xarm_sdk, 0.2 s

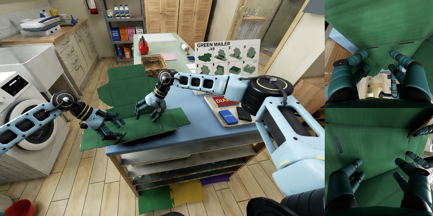R 534 -42 919, -1 51 -86, -2 86 51, 69, tips 19 -43 131, 19 42 131, -19 43 131, -19 -43 131. L 486 86 914, -14 -63 -77, 98 -22 0, 45, tips 18 31 131, 19 -31 131, -19 -29 131, -19 31 131. Base. Camera 129 -20 1355, 70 -18 -69, -25 -97 0
right.set_servo_cartesian([534.5, -42.5, 918.9, 149.5, 0.2, -178.6])
right.set_gripper_position(527)
right.move_thumb(18.6, -43.0, 131.1)
right.move_index(18.6, 42.5, 131.1)
right.move_middle(-18.6, 42.7, 130.9)
right.move_ring(-18.6, -42.7, 131.3)
left.set_servo_cartesian([485.9, 85.9, 914.0, 179.7, 39.9, 77.1])
left.set_gripper_position(345)
left.move_thumb(18.4, 31.0, 131.2)
left.move_index(18.6, -30.6, 131.1)
left.move_middle(-18.6, -29.0, 131.1)
left.move_ring(-18.6, 30.9, 131.1)
base.move(0.0, 0.0, 0.0)

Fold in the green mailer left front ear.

right.set_servo_cartesian([534.0, -42.2, 904.3, 148.2, -0.3, -178.4])
right.set_gripper_position(632)
right.move_thumb(18.6, -57.2, 129.8)
right.move_index(18.6, 43.1, 131.0)
right.move_middle(-18.6, 43.1, 130.9)
right.move_ring(-18.6, -60.2, 130.0)
left.set_servo_cartesian([492.4, 144.2, 915.9, 179.8, 39.9, 85.0])
left.set_gripper_position(346)
left.move_thumb(18.3, 31.6, 131.2)
left.move_index(18.6, -30.6, 131.0)
left.move_middle(-18.6, -31.7, 131.1)
left.move_ring(-18.6, 31.5, 131.0)
base.move(0.0, 0.1, 0.0)
